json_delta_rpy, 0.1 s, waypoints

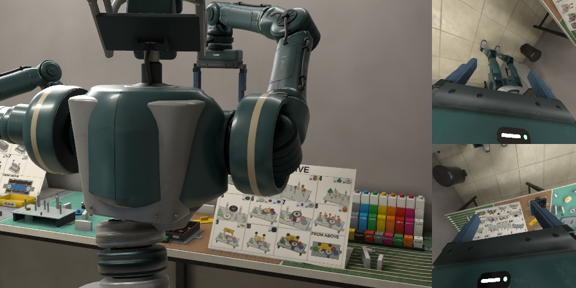R 462 31 1295, 0 0 -100, 0 100 0, 110. L 325 382 1154, 1 -39 -92, 26 -89 38, 110. Base. Camera -871 -474 1408, 92 35 -17, 36 -93 1

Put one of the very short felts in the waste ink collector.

{"right": {"position": {"x": 0.0, "y": -0.1, "z": -0.6}}, "left": {"position": {"x": 10.2, "y": -22.0, "z": -11.9}, "rotation": {"roll": -0.3, "pitch": 0.5, "yaw": -1.8}}}
